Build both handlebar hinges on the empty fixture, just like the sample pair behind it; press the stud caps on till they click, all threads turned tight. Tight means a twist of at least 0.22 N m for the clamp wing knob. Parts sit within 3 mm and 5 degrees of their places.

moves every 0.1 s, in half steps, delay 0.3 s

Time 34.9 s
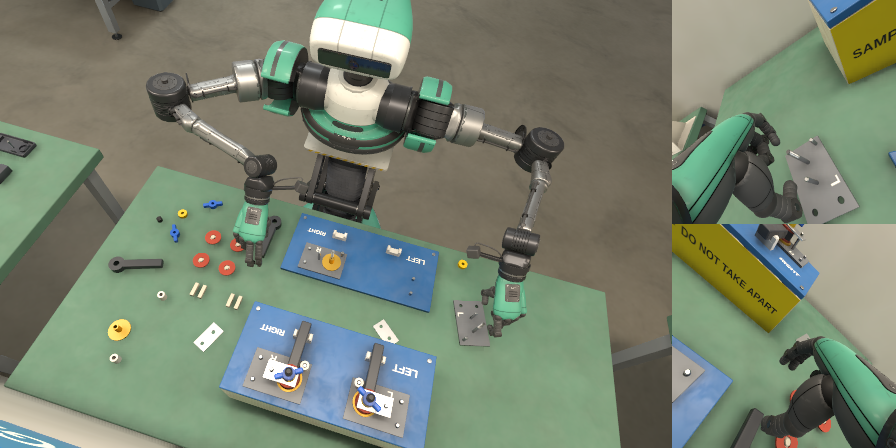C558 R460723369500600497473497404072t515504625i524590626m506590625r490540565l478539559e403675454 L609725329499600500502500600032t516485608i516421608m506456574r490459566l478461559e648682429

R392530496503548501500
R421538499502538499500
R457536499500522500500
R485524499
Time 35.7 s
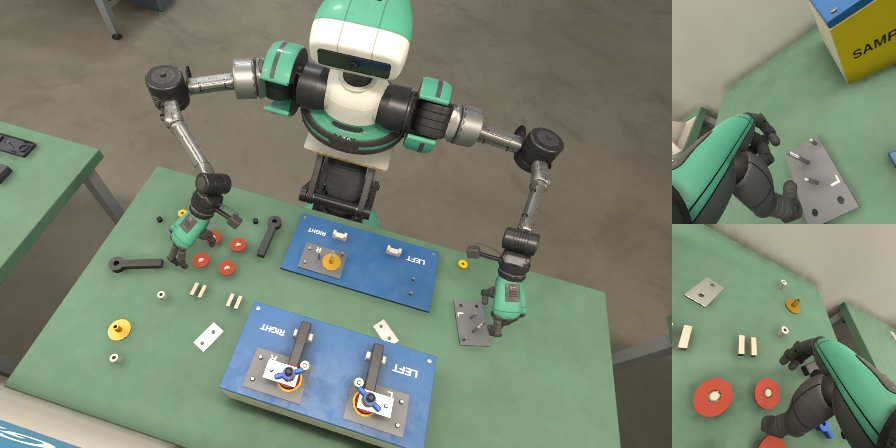C558 R425733368501600500428500430072t515504625i524590626m506590625r490540566l478539559e401678461 L609725329500600500502500600032t516485608i516421608m506456574r490459566l478461559e648682429

R501516502t500504500i500497500m500495501
R501532502
R501538502m500495500
R501532502t500503500i500497500m500495500
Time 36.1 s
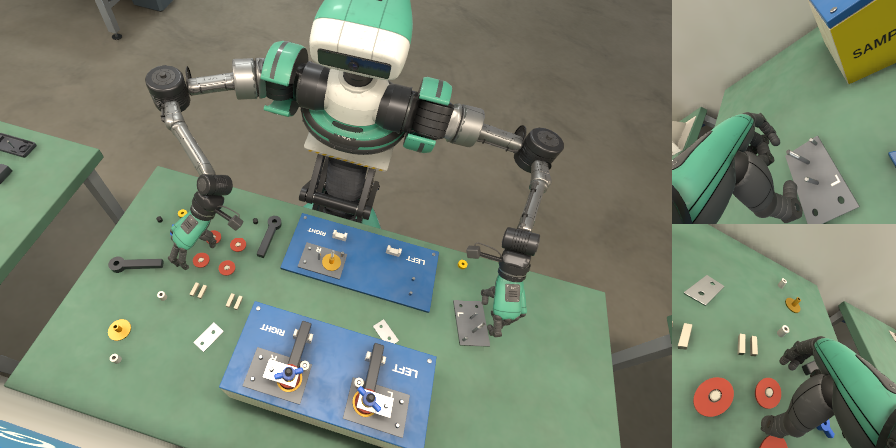C558 R425734368500600500428500430071t515504625i524590626m506590625r490540566l478539559e401678460 L609725329500600500502500600032t516485608i516421608m506456574r490459566l478461559e648682429

R501520502t500504500m500495500
Ri500497500m500495500
Rt500504500i500497500m500495500
Rt500504500i500497500m500494500
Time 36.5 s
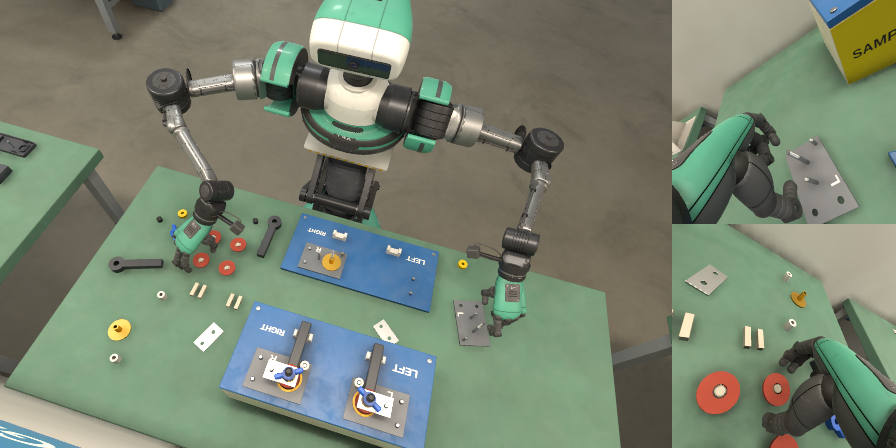C558 R425741369500600500428500430061t515508625i524586626m506583626r490540566l478539559e401680460 L609725329500600500502500600032t516485608i516421608m506456574r490459566l478461559e648682429

Rt500504500i500496500m500495500
Rt500504500i500496500m500495500
Rt500504500i500495500m500494500
Rt500504500i500494500m500494500
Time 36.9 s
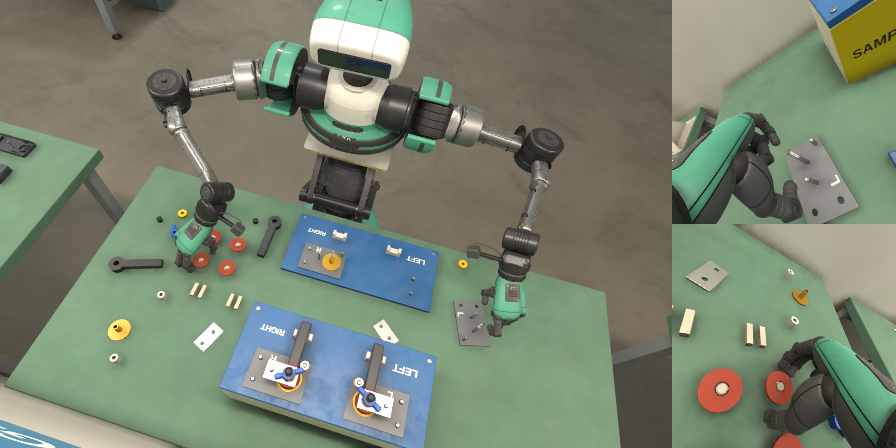C558 R425741369500600500428500430051t515513625i524582626m506576626r490540566l478539559e401680460 L609725329500600500502500600032t516485608i516421608m506456574r490459566l478461559e648682429

Rt500504500i500494500m500499500
Rt500504500i500494500
Rt500500499i500493499
Rt500502499i500498499m500497499
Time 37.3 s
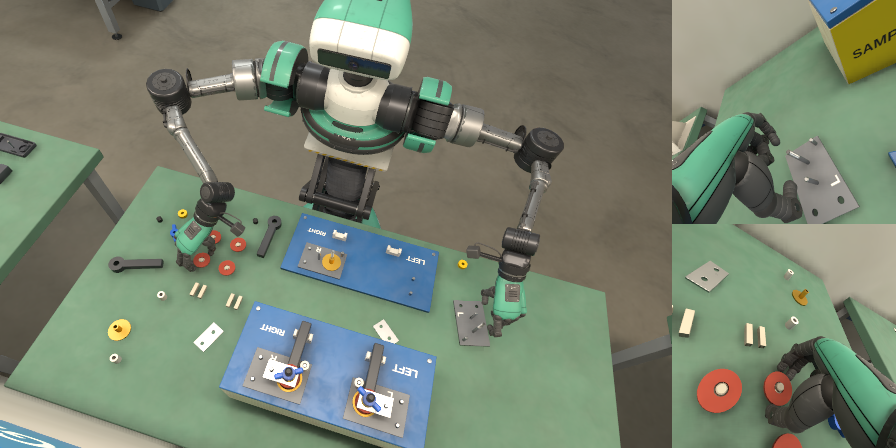C558 R425741369500600500428500430041t515518625i524576626m506571626r490540566l478539559e401680460 L609725329500600500502500600032t516485608i516421608m506456574r490459566l478461559e648682429

Rt500507499i500496499m500495498r500500499
Rt501510499m500494498r500500497l501500497
Ri499495499m500495499
Rr500500497
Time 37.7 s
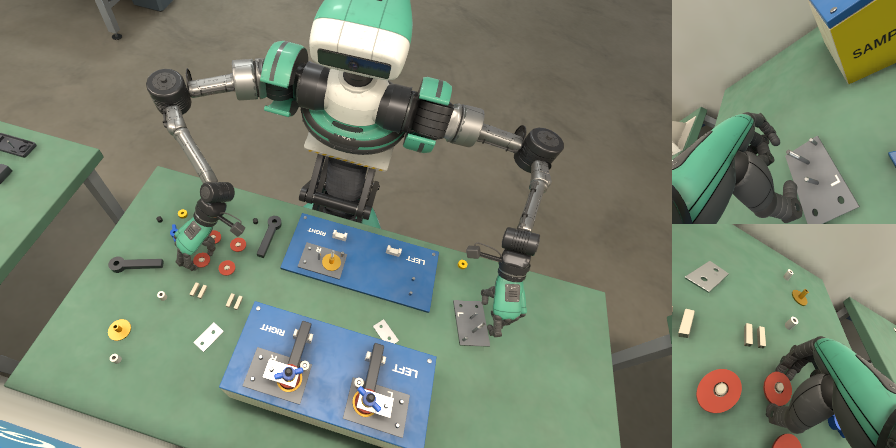C558 R425741369500600500428500430038t515518624i524572625m506571626r490540566l478539559e401680460 L609725329500600500502500600032t516485608i516421608m506456574r490459566l478461559e648682429

R502498499r500500497l501500498
Rl501501498
Rr500500497l500500498
R503498501t501510498i500494499m500494498l500500498
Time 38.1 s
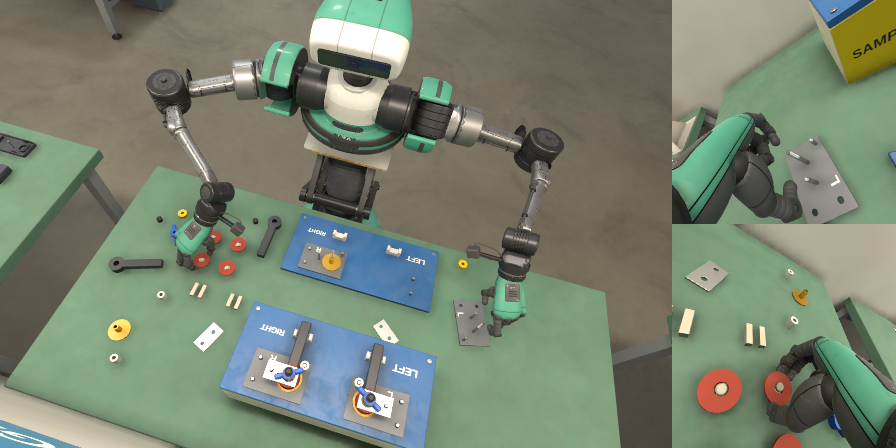C558 R425741369500600500428500430037t515520624i524572625m506571626r490540562l479539556e401680460 L609725329500600500502500600032t516485608i516421608m506456574r490459566l478461559e648682429

Rr500500497l500500498
Rt502511498i499493499m500493498l500501498
R503490501r499501498
R503474501l500501499
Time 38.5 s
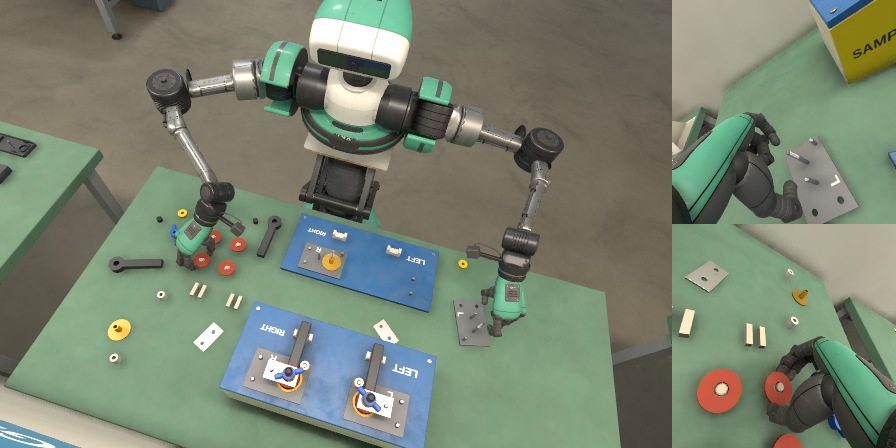C558 R425741369500600500428500430037t515520624i524572625m506571626r491540559l479539554e401680460 L608725329500600500502500600032t516485608i516421608m506456574r490459566l478461559e648682429

R520458501500492500500r500501499l500501499
R547448502500480500500
R577448502500470500500m500495498r500502499l500501499e502478489
R599458503500466500500
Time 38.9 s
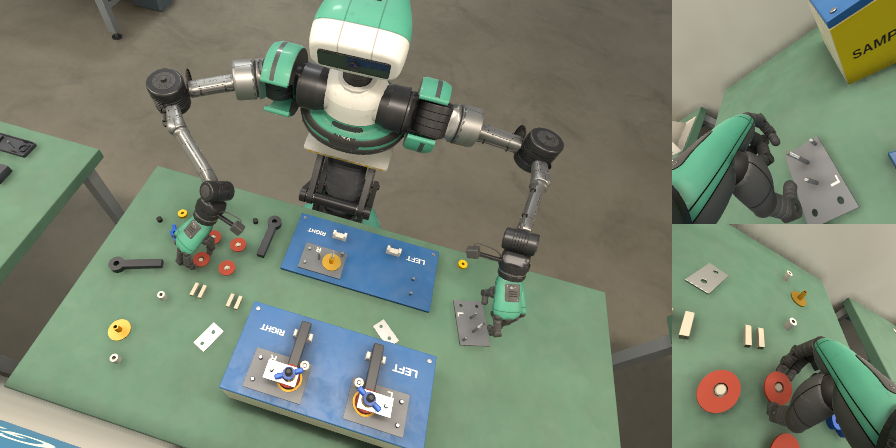C558 R425738369500600500428500430036t516520624i524572626m506570625r490541557l479541552e401679460 L609725329500600500502500600032t516485608i516421608m506456574r490459566l478461559e648682429

R611466502500462500500
R616472503500462500500
R616474503500462500500
R616474503502462499500
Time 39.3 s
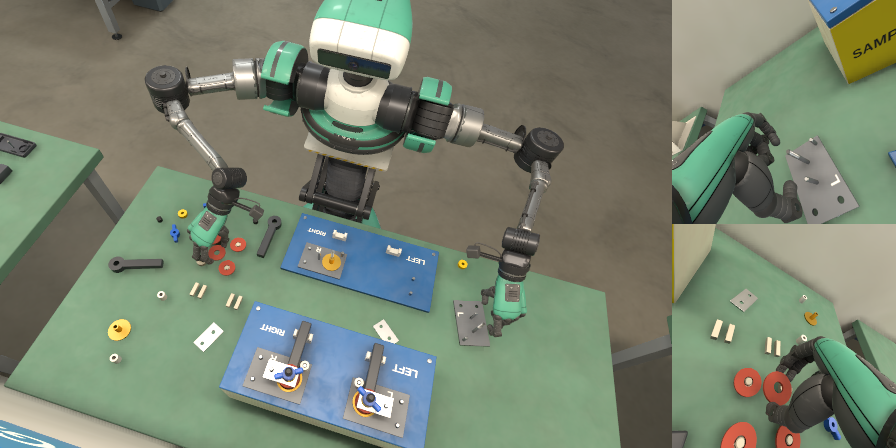C558 R443728369500600500445500416036t516520624i524572626m506570625r490542556l478542551e402676455 L609725329500600500502500600032t516485608i516421608m506456574r490459566l478461559e648682429

R618474502502460499500
R618474502499462498500e535482443
R616474503499462498500t499511499
R616474503500462500500
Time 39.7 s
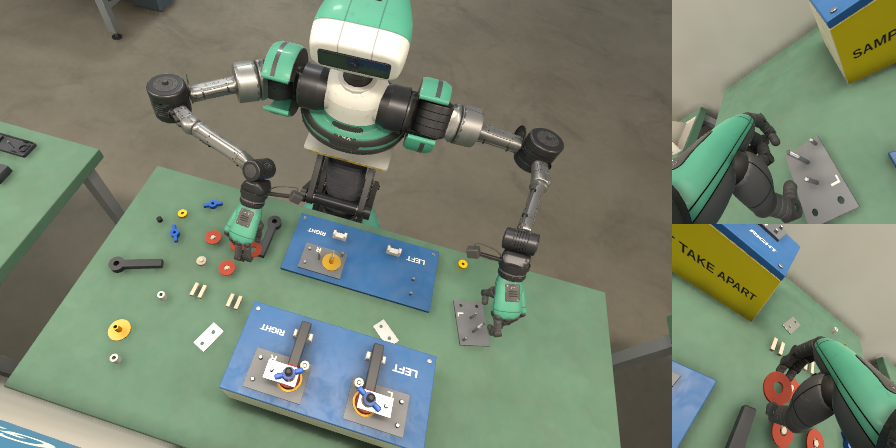C558 R467723369500600501471501404036t516520624i524572626m506570625r490542556l478542551e408674444 L609725329500600500502500600032t516485608i516421608m506456574r490459566l478461559e648682429

R616476503500462500500
R617480505499462498500t501512498i500494499
R605492503501464497500
R586508503501470497500
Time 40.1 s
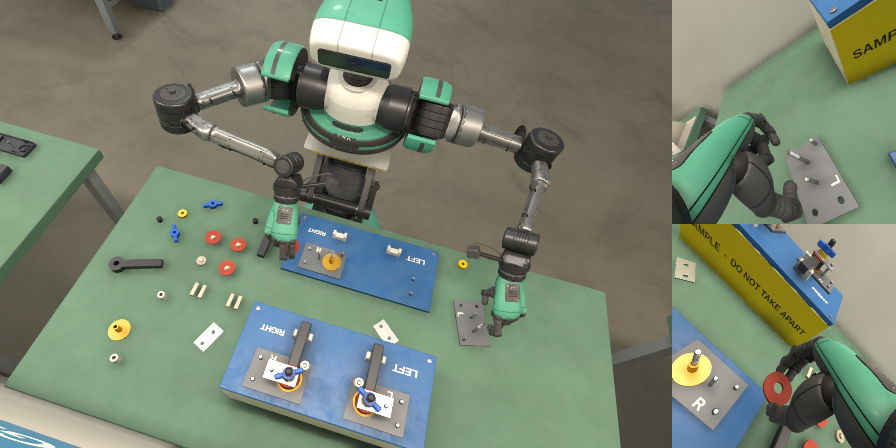C558 R492717369499600500498500400036t515519625i523572626m506570625r490543556l478542551e417670431 L609725329500600500502500600032t516485608i516421608m506456574r490459566l478461559e648682429

R556518501499480498500
R524520502
R504516501500498500500
hold
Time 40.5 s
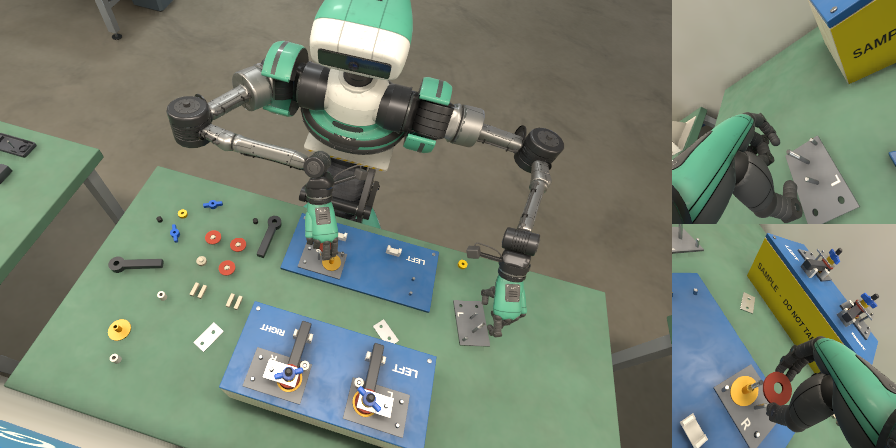C558 R512717369500600501522501402036t515519625i524572626m506570625r490543556l478542551e426671422 L609725329500600500502500600032t516485608i516421608m506456574r490459566l478461559e648682429

hold
R500500500499500498500
hold
hold
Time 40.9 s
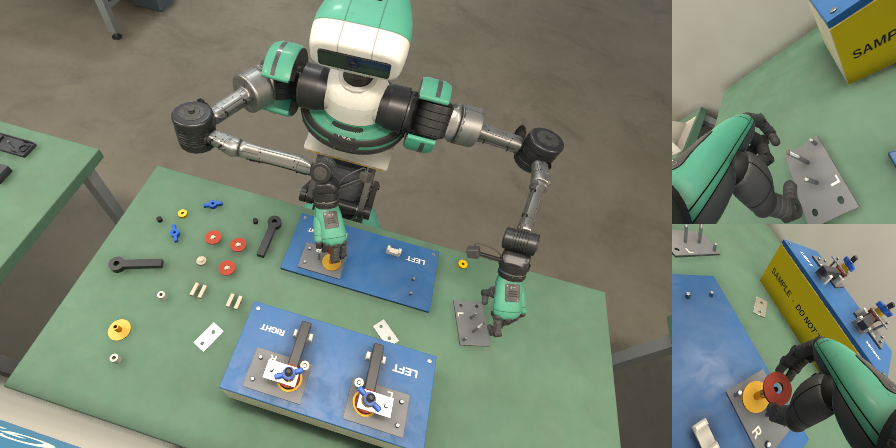C558 R514720369500600501524501403036t515519625i524572626m506570625r490543556l478542551e427672422 L609725329500600500502500600032t516485608i516421608m506456574r490459566l478461559e648682429

R495502498501500497500
R494506496
R494514496503500497500
R497522497507500495500
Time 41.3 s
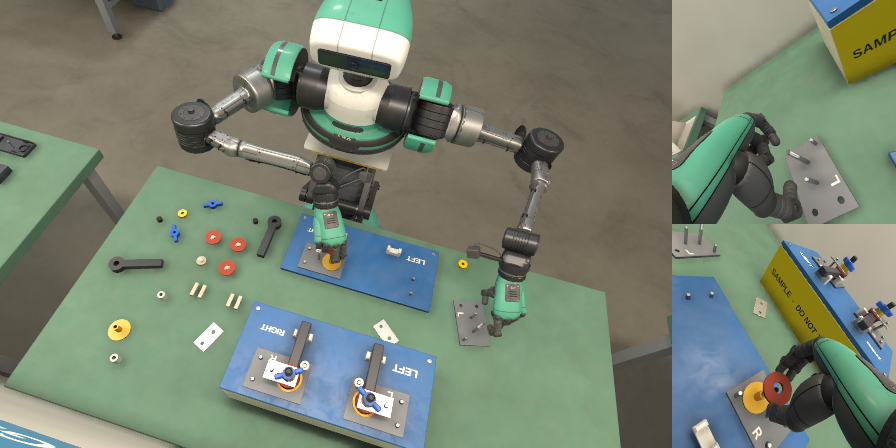C558 R514720369501600501524500403036t515519625i524572626m506570625r490543556l478542551e426672422 L609725329499600500502500600032t516485608i516421608m506456574r490459566l478461559e648682429

R499534496508500493500
R499542498510500492500
R497538499509500495500
R497528499507500495500
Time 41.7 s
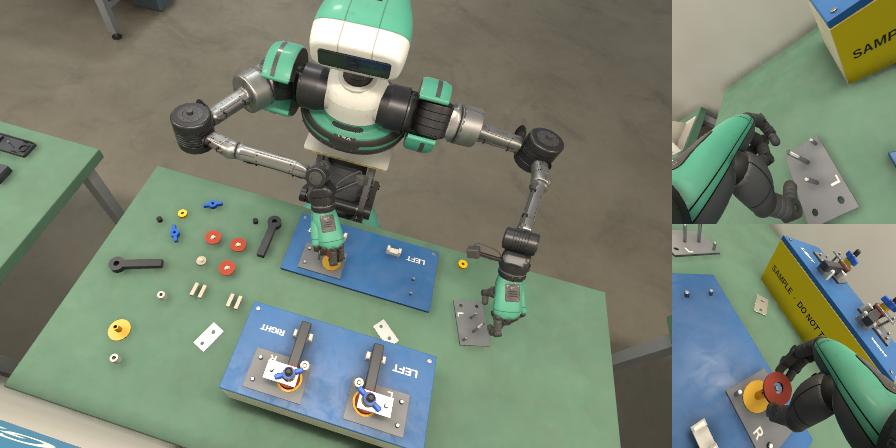C558 R513723368504600504524503403036t515519625i524572626m506570625r490543556l478542551e425675423 L609725329499600500502500600032t516485608i516421608m506456574r490459566l478461559e648682429

R499514498t502512497m500496499
hold
hold
hold
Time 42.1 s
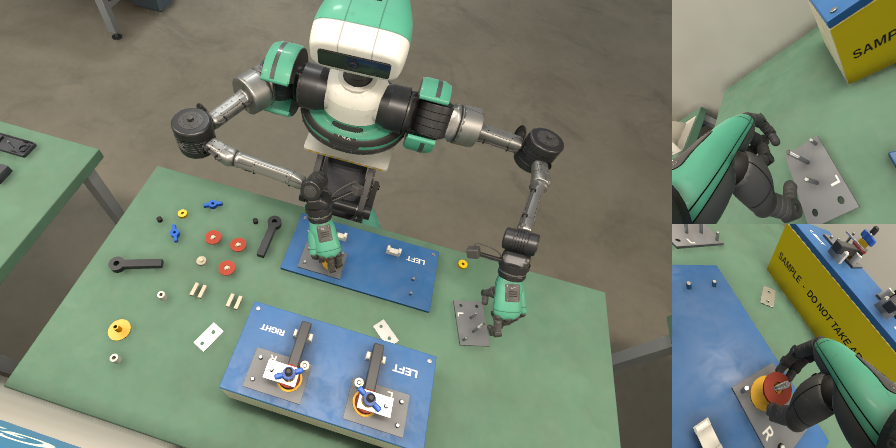C558 R513731368508599510524508403036t515519625i524572626m506570625r490543556l478542551e425679423 L609725329500600500502500600032t516485608i516421608m506456574r490459566l478461559e648682429

hold
R501502502499500503500
R501504502
R501504502499500503500
R501504502
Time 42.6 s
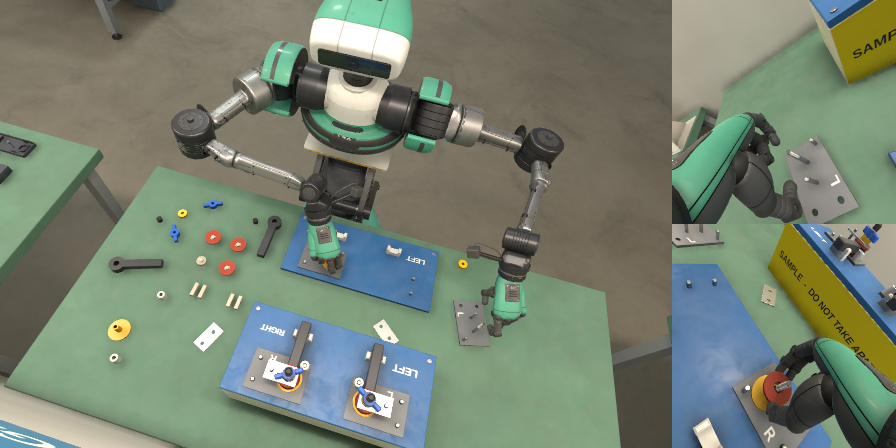C558 R513731368508599510524507403036t516520624i524572626m506570625r490543556l478542551e425679423 L609725329499600500502500600032t516485608i516421608m506456574r490459566l478461559e648682429

hold
R501502502
R501502502498500501500
R501502504496500501500
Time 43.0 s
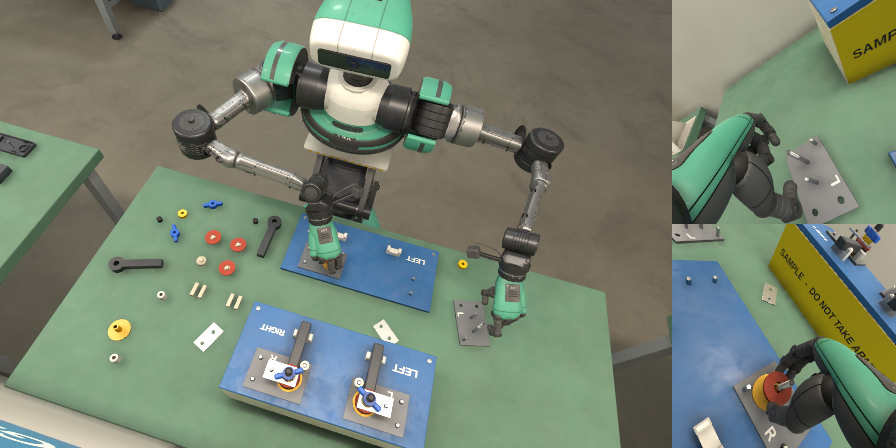C558 R513732368506599509524507403036t516520624i524572626m506570625r490543556l478542551e425679423 L609725329499600500502500600032t516485608i516421608m506456574r490459566l478461559e648682429

R501500504494500502500
R501500504495500504500
R501502502493500505500t501511498i498493498
R501504502491500505500
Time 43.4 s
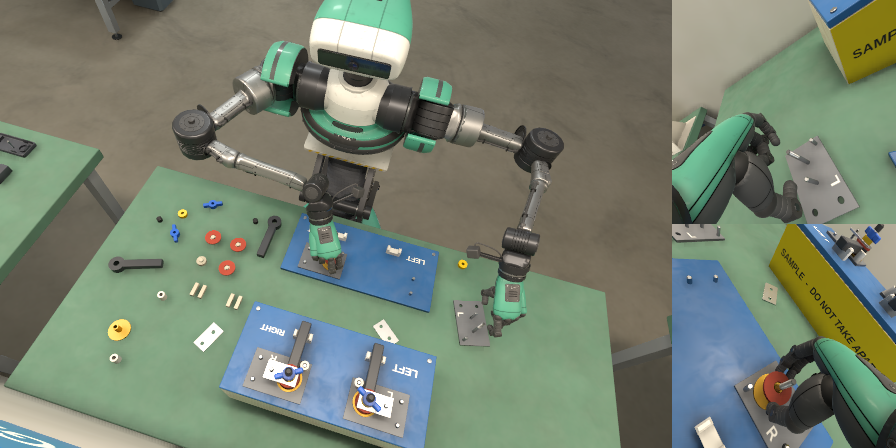C558 R513732369506600507524506403036t516520624i524572626m506570625r490543556l478542551e425679423 L609725329500600500502500600032t516485608i516421608m506456574r490459566l478461559e648682429

R501506502491500503500
R500506500494500502500
R500508500
R500510500
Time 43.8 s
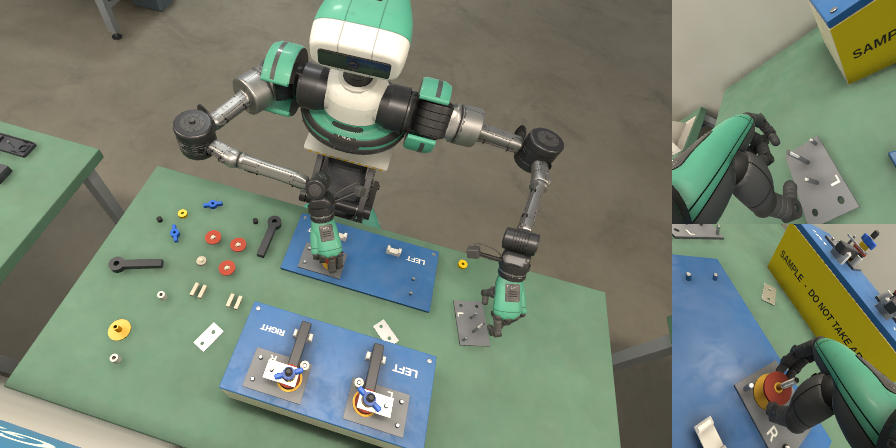C558 R513733369502600502524501403036t516520624i523572625m506570625r490543556l478542551e426679423 L609725329499600500502500600032t516485608i516421608m506456574r490459566l478461559e648682429

R501510502
R501508502
R500508500
R500508500
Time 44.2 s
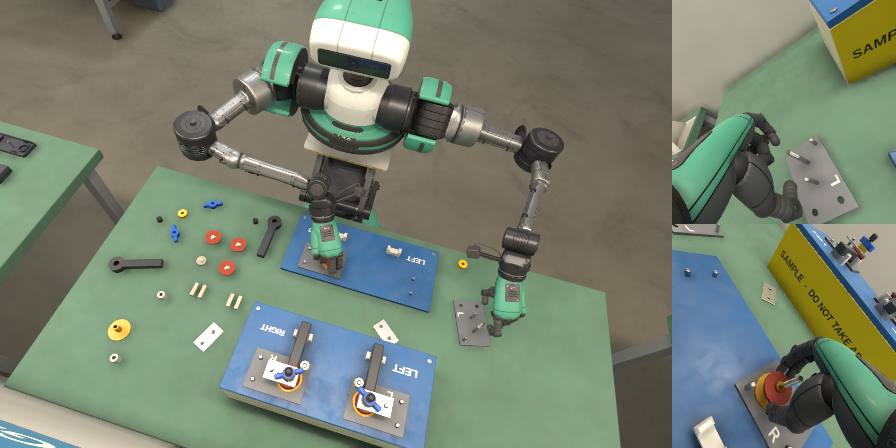C558 R513735369502600500524500403036t516520624i523572625m506570625r490543556l478542551e426680422 L609725329500600500502500600032t516485608i516421608m506456574r490459566l478461559e648682429

hold
hold
hold
R500504500499500503500t500512498
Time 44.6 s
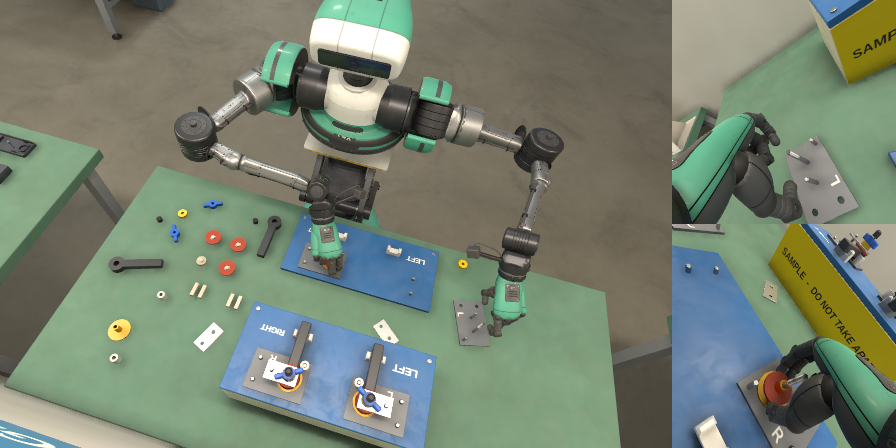C558 R513736369502600500524500403036t516520624i523572625m506570625r490543556l478542551e426681422 L609725329499600500502500600032t516485608i516421608m506456574r490459566l478461559e648682429

R500506500498500505500
hold
R498506501501500502500
hold
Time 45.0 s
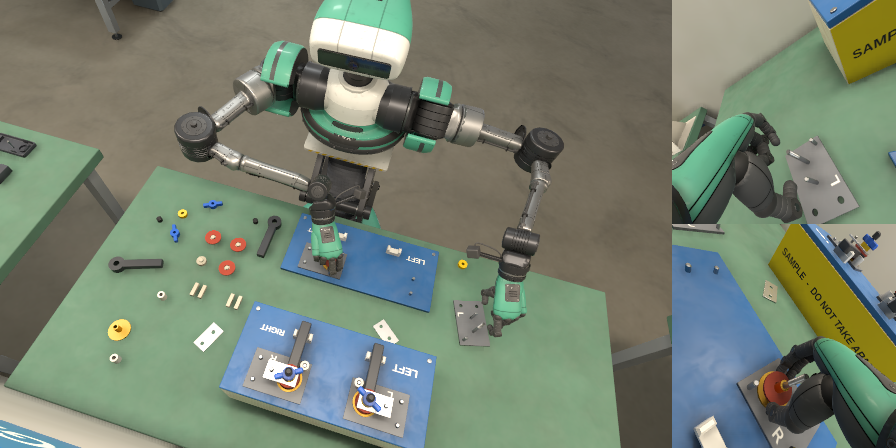C558 R513737369500600499524499403036t516519624i523572625m506569625r490543556l478542551e426681422 L609725329499600500502500600032t516485608i516421608m506456574r490459566l478461559e648682429

hold
R500500500500500500500
hold
Rt499512498m501496500
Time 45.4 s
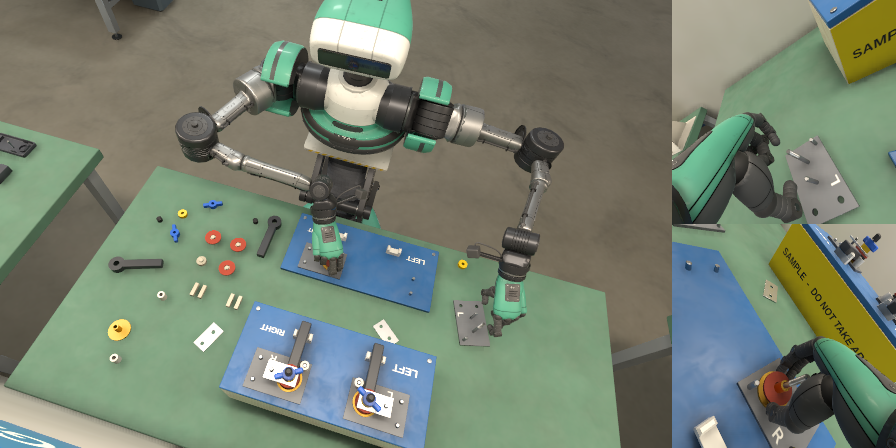C558 R513737369500600499524499403036t516519624i523572625m506569625r490543556l478542551e426680422 L609725329499600500502500600032t516485608i516421608m506456574r490459566l478461559e648682429

hold
R500500500
hold
hold
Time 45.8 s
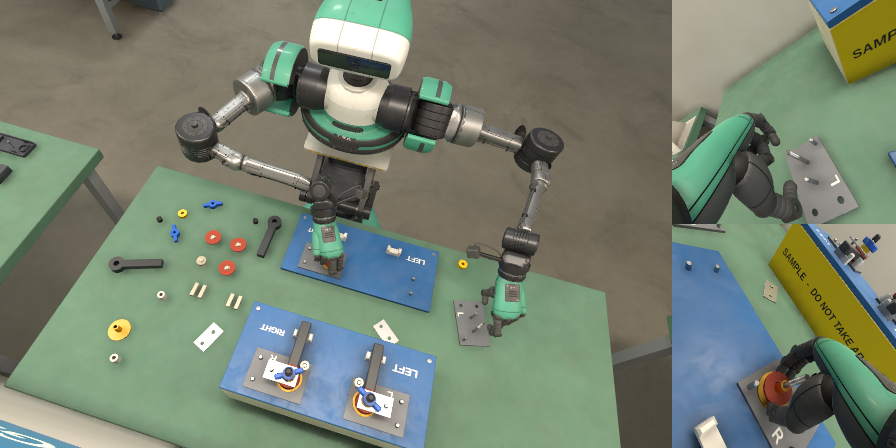C558 R513737369500600498524499403036t515519624i523572625m506570625r490543556l478542551e426680422 L609725329500600500502500600032t516485608i516421608m506456574r490459566l478461559e648682429

hold
Rt501508499i500496499m500497499 L496514501
Rt500502500i500499500m500499500 L492530501499502498500
R498502501t500499500i500501500m500501500 L494546500
Rt500499500i500502500m500502500 L497554499
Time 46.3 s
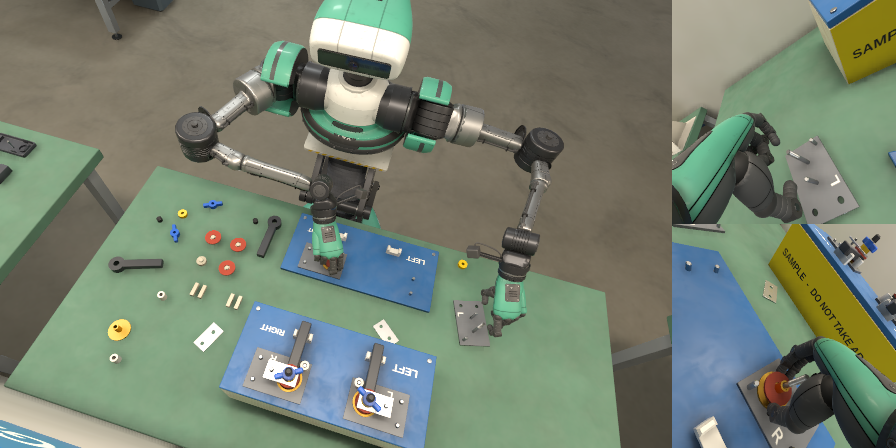C558 R513736369500600498524499403036t514519624i523572625m507570625r490543556l478542551e427680422 L609725329499600500502500600032t516485608i516421608m506456574r490459566l478461559e648682429

R498500501t500499500i500502500m500503500 L500552500
R500494500t500498500i500503500m500503500 L500540500
R500480500t500494500i500506500m500509500r500499502l500499501 L500522500
R500464500501500502500t500495500i500506500m500510500r500499504l500498504
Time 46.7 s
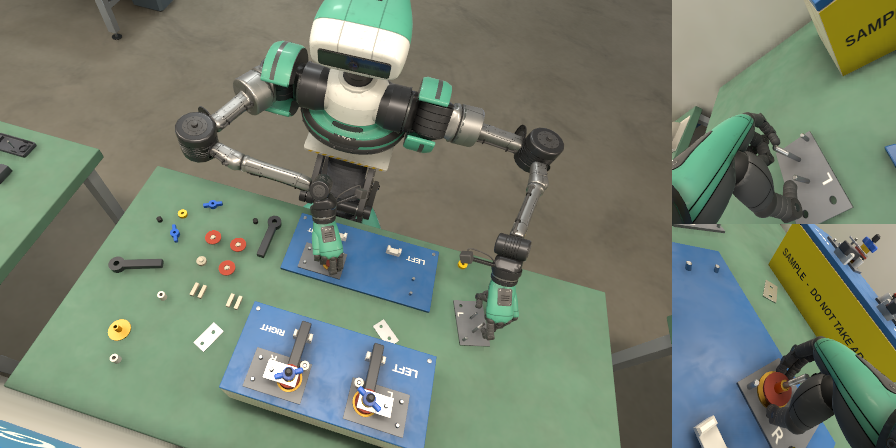C558 R513737369500600498524499403040t514517624i523573625m507571625r490543556l478542551e426680422 L608735329500600500503500600032t516485608i516421608m506456574r490459566l478461559e648682429

R500444500t501497500i500505500m500507500l500499503
R494432500500502500500m500502500r500499506l501499505
R456438490500514500500
R415456477502526499500r500499505l500500503
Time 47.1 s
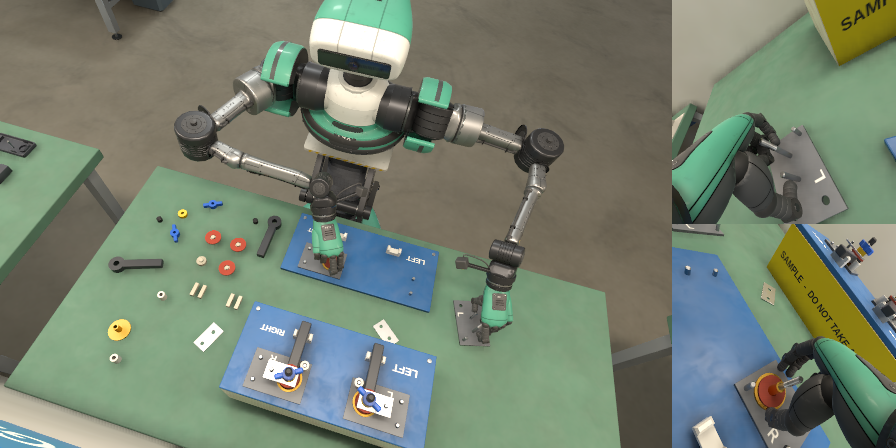C558 R513732369499600499524499403053t514512624i523579625m507581625r490541559l478540553e426677422 L608739329500600500503500600032t516485608i516421608m506456574r490459566l478461559e648682429

R387478470502532499500r500500502l500500502
R380492467500532500500r500500502l500500502
R378502468500532500500
R380506467500532500500
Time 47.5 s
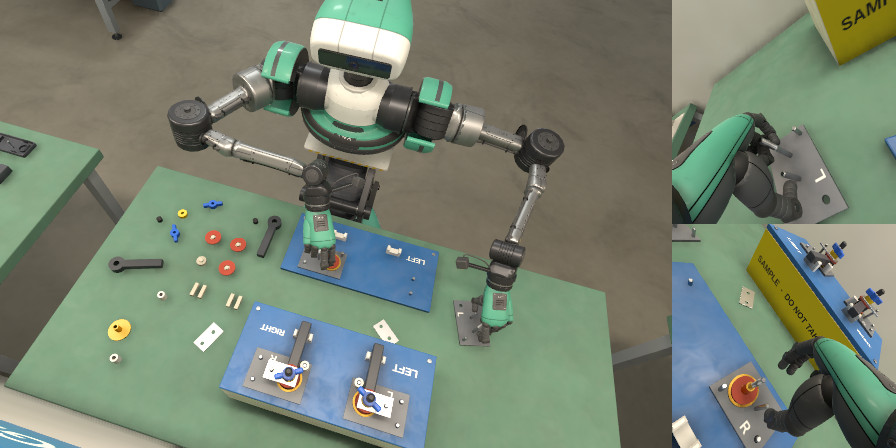C558 R502720366499600499512499401054t515512624i523581625m507581625r490540565l478540557e419673428 L608739329500600500503500600032t516485608i516421608m506456574r490459566l478461559e648682429

R378506469500534500500l500499501
R378506469501534502500
R378506468501532502500
R380508467500532500500
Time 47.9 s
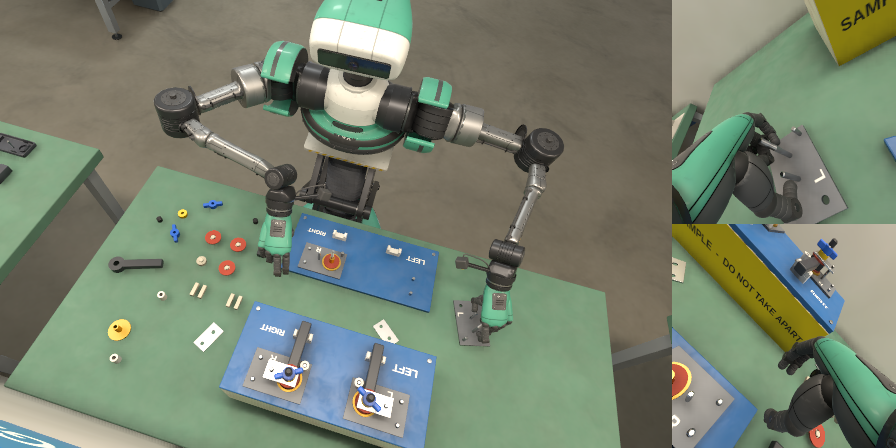C558 R476721359500600499489499401054t515512624i523581625m507581625r490540566l478540559e411674439 L608739329500600500503500600032t516485608i516421608m506456574r490459566l478461559e648682429

R380506467500534500500
R380506469500534500500
R378504469498532501500e494496513
R378506469498532501500
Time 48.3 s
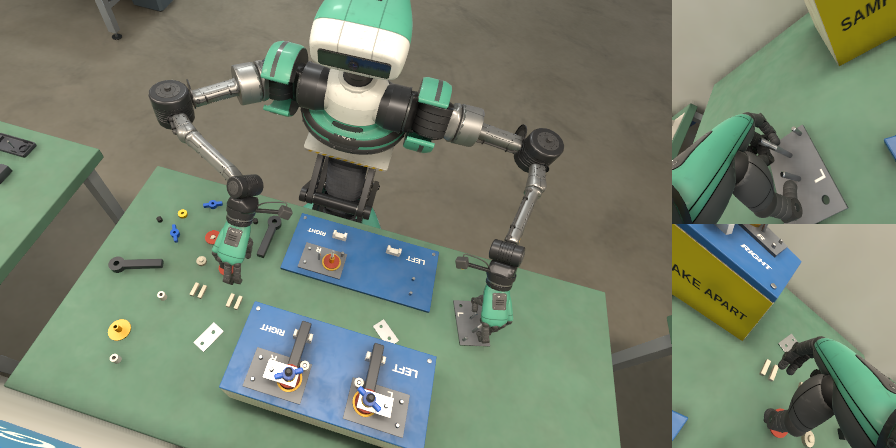C558 R450723353500600500465500406054t515512624i523581625m507581625r490540566l478539560e407676445 L608739329500600500503500600032t516485608i516421608m506456574r490459566l478461559e648682429

R378508468498534501500
R385516469500532500500
R401526472501528502500
R424536478501524502500
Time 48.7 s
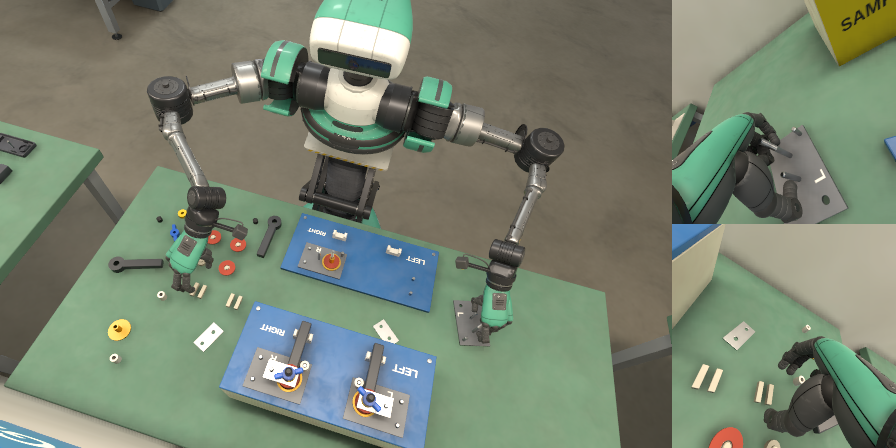C558 R425724347500600500444500417054t515512624i523581625m507581625r490540566l478539560e406676447 L608739329500600500503500600032t516485608i516421608m506456574r490459566l478461559e648681429

R460536489498514501500
R486526497498506501500
R500514500
hold
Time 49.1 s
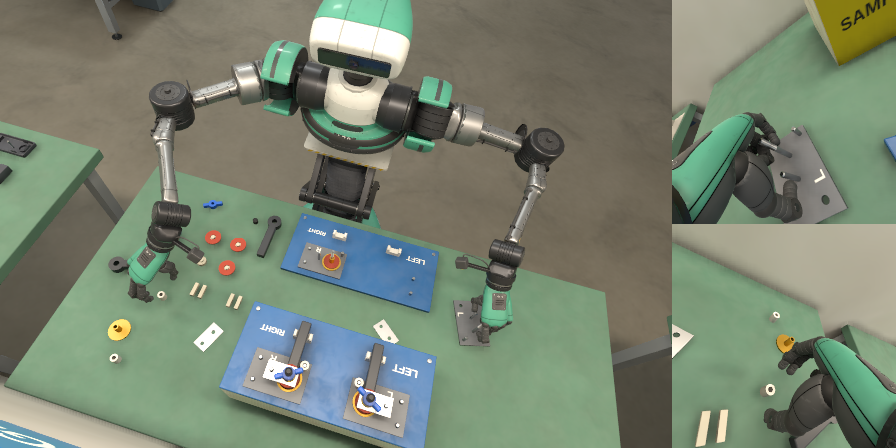C558 R405730342500600501429501430054t515512624i523581625m507581625r490540566l478539560e408678444 L608739329500600500503500600032t516485608i516421608m506456574r490459566l478461559e648681429

hold
hold
hold
hold
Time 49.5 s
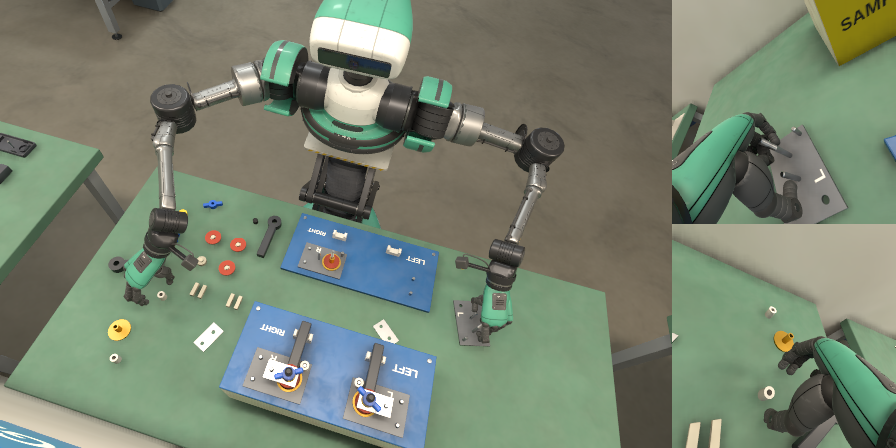C558 R405733342500600501428500430054t515512624i523581625m507581625r490540566l478539560e408679443 L608739329500600500503500600032t516485608i516421608m506456574r490459566l478461559e648681429

Lt501495498i501505499
L499498503
hold
Lt500496500i500500501
Lt500499500i500502500
Lt500495499i501507498m500500498r500500498l501499498
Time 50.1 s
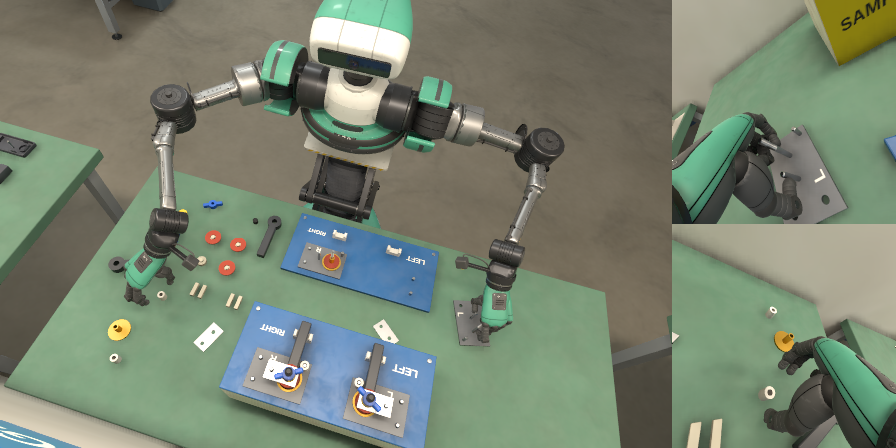C558 R405733342500600501428500430054t515512624i523581625m507581625r490540566l478539560e408679443 L607739329500600500503500600026t516481606i516425607m506456574r490459566l478461559e648682429

Lt501491498i502512496m500500497r500500497
Lt501490498m500500497r500500497l501500497
Lt501489497i502511496m500500497r500500497l500500498
Lt501492498i501508498m500500497r500500497l500500498
Lt500496499i500505499m500500497r500500497l500500498
Lm500500497r500500497l501499498
Lm500500497l500499498
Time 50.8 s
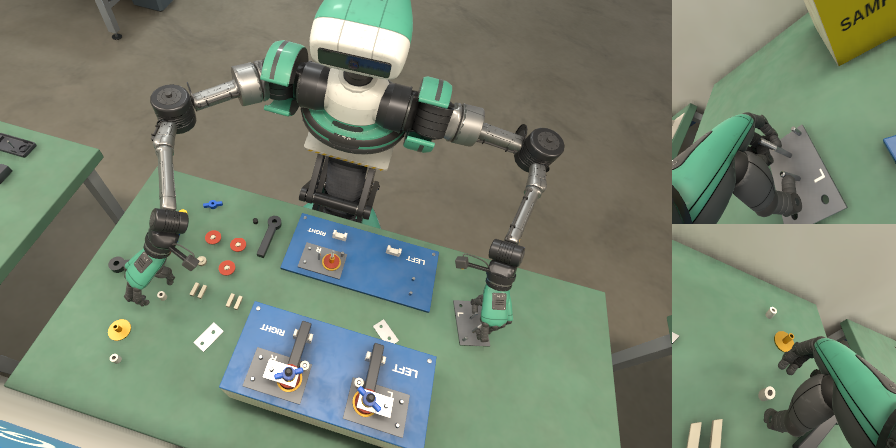C558 R405733342500600501428500430054t515512624i523581625m507581625r490540566l478539560e408679443 L607739329500600500503500600023t517480606i517427607m507456570r490459562l479460556e648681429

L498500501t500495499i501506498m500500497r500499497l500499498
Lt500493499i501507498m500500497l500500498
Lt500492498i501508497l500499498
Lt501492498m500499498r499499499
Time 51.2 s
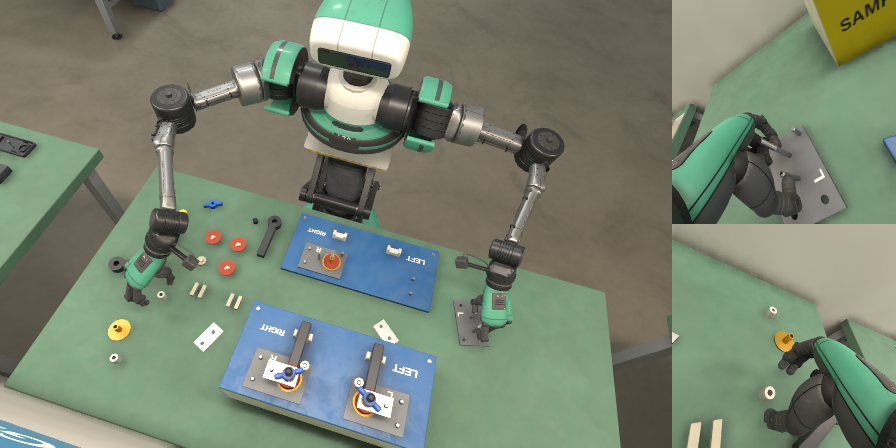C558 R405733342500600501428500430054t515512624i523581625m507581625r490540566l478539560e408679443 L607739329500600500503500600024t516480606i516426608m507456565r490459558l479459553e648681429

hold
L499492503r500499499
L499480503
L491466505498512501500i501508497r500499499
L474456511498534501500t501490497i502509497
L459456521500550500500t501489497i502511497
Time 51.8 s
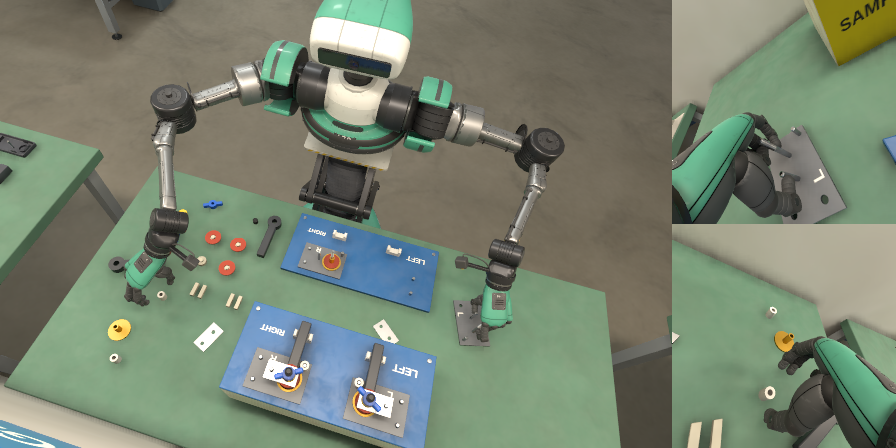C558 R405733342500600501428500430054t515512624i523581625m507581625r490540566l478539560e408679443 L607738329500600500503500600024t516480607i516427607m507455563r490458556l478458551e648682429

L450464527500556500500t501488497i502511496
L444474529500556500500i502512496
L442480529500556500500t501487496
L441482530500556500500
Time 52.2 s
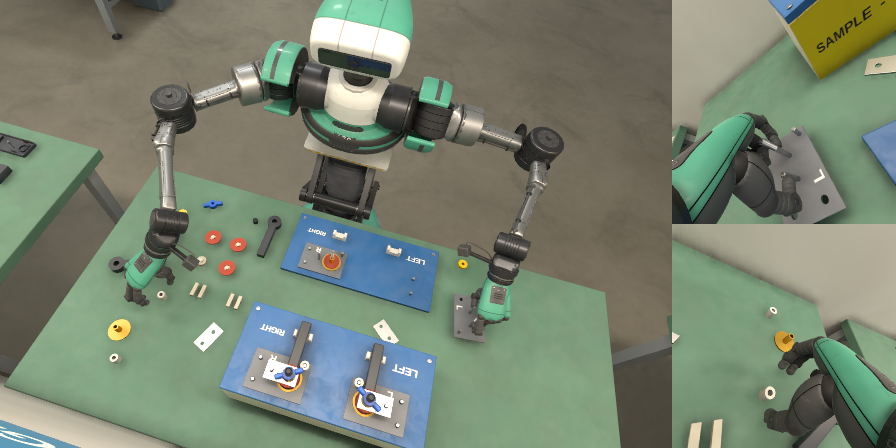C558 R405732342500600501428500430054t515512624i523581625m507581625r490540566l478539560e408679443 L601731332500600500528500596024t517480607i517427608m507455563r490457556l478458551e649682431

L442484529500556500500
L443486531500556500500
L441488532500556500500
L441488530500556500500
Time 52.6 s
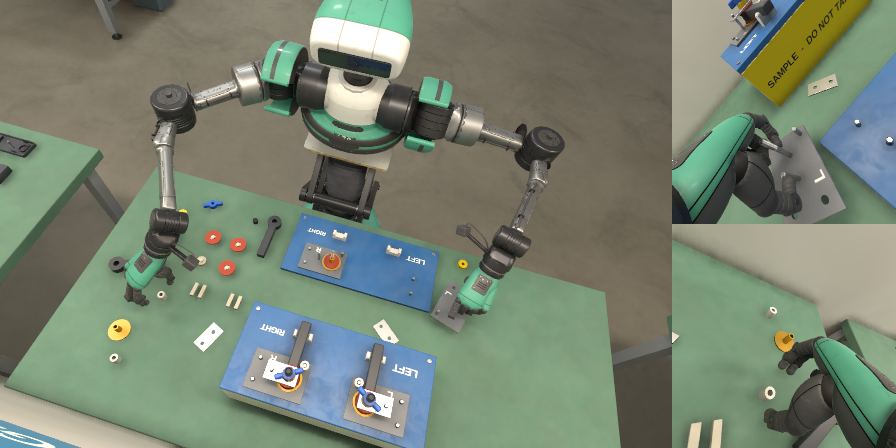C558 R405733342500600501428500430054t515512624i523581625m507581625r490540566l478539560e408679443 L589728339501600500564500577024t517480607i518427608m507455563r490457556l478458551e648680429

L441488530500556500500
L442488529502556499500
L441488532502556499500
L441490532500556500500
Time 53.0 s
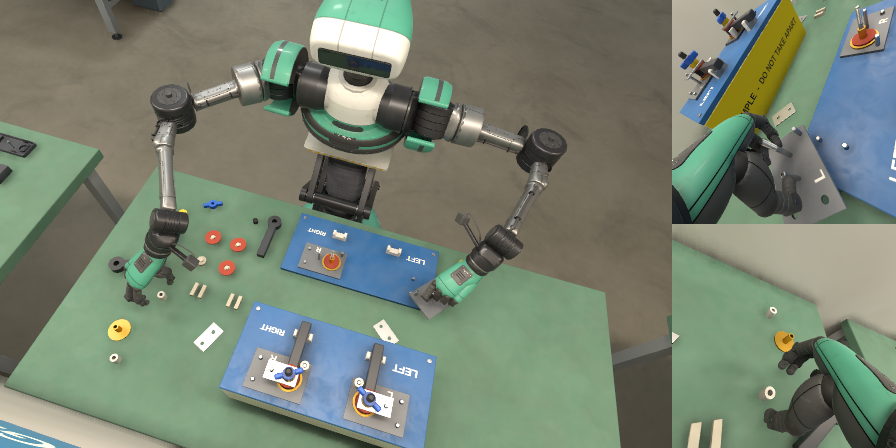C558 R405733342500600501428500430054t515512624i523581625m507581625r490540566l478539560e408679443 L578726345501600499589499545024t517480607i518427608m507455563r490457556l478458551e646677423

L441494532500556500500
L444502529500554500500e471474449
L450514527499554498500e469478449
L464520519499542498500e472484459
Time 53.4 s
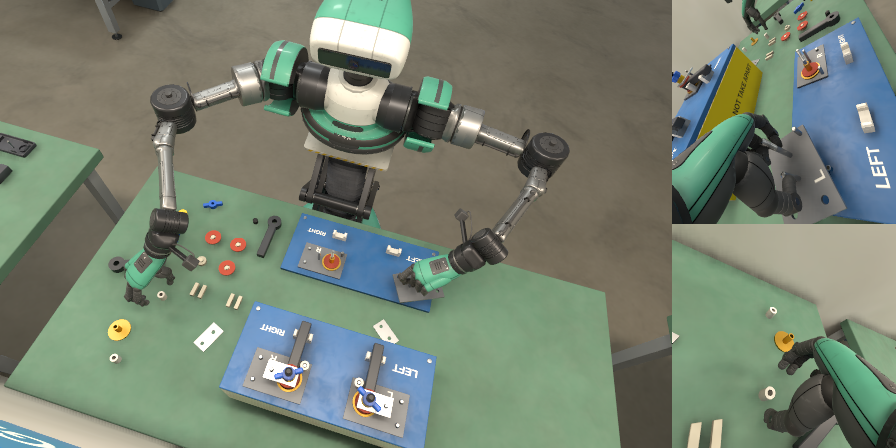C558 R405733342500600501428500430054t515512624i523581625m507581625r490540566l478539560e408679443 L566725352501600499600499506024t517480607i518427608m507455563r490457556l478458551e642673414

L483520511500522500500e484496478
L494510502
hold
hold
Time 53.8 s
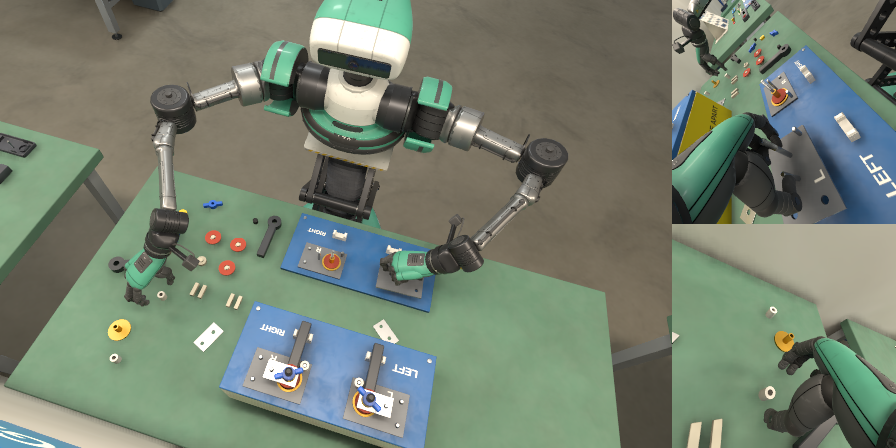C558 R405733342500600501428500430054t515512624i523581625m507581625r490540566l478539560e408679444 L557728356502600499596498472024t517480607i518427608m507455563r490457556l478458551e636670406

hold
L500496500
L501496502
L501498504500498500500
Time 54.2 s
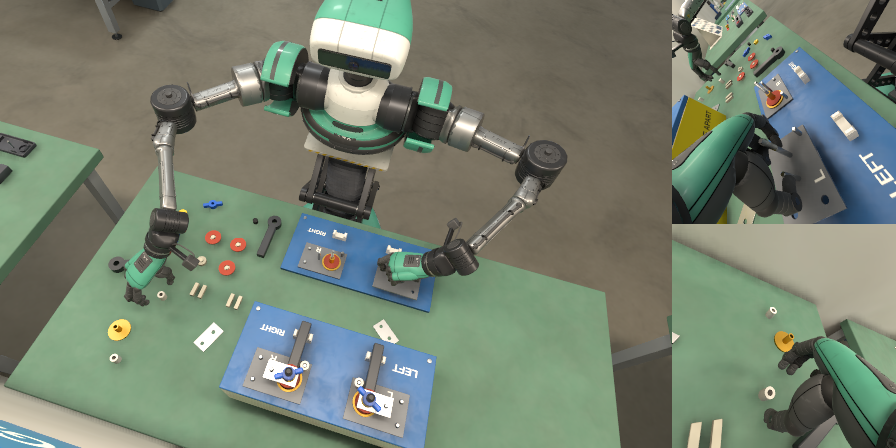C558 R405732342500600501428500430054t515512624i523581625m507581625r490540566l478539560e408679443 L556730356501600499596498472024t517480607i518427608m507455563r490457556l478458551e636670406

L500500506500496500500
L501500508
L500502506
L501504502
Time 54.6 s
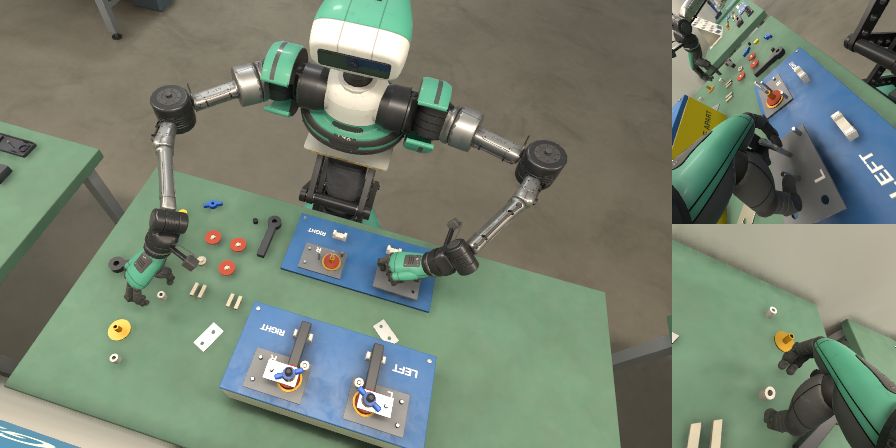C558 R405733342500600501428500430054t515512624i523581625m507581625r490540566l478539560e408679443 L557730357501600499596499473024t517480607i518427608m507455563r490457556l478458551e637670406

L500506500
L500504500
L501502502
L501502502
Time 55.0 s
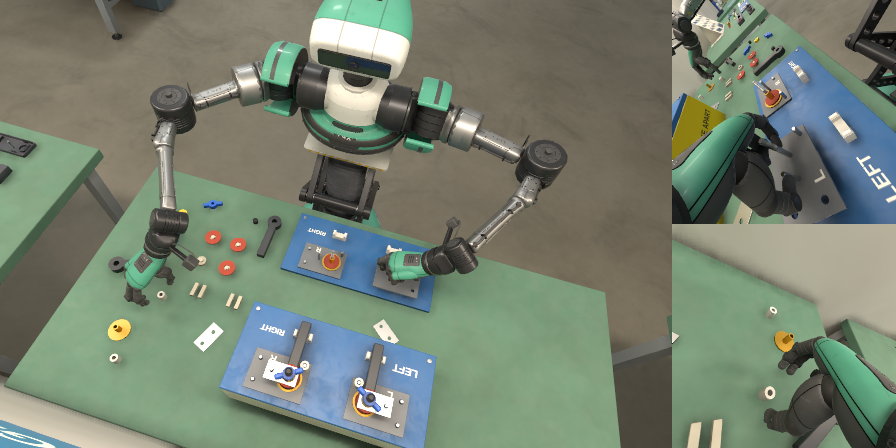C558 R405733342500600501428500430054t515512624i523581625m507581625r490540566l478539560e408679443 L557731357501600499596499474024t517480607i518427608m507455563r490457556l478458551e637671407

L501504502
L501506502
L500508500
L500494500
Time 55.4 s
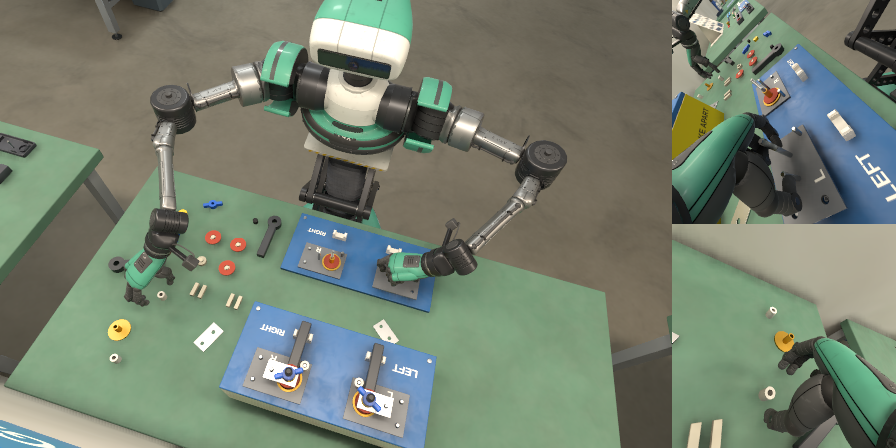C558 R405733342500600501428500430054t515512624i523581625m507581625r490540566l478539560e408679443 L557733357501600499596499474024t517480607i518427608m507455563r490457556l478458551e637671407

L500488500
hold
hold
hold
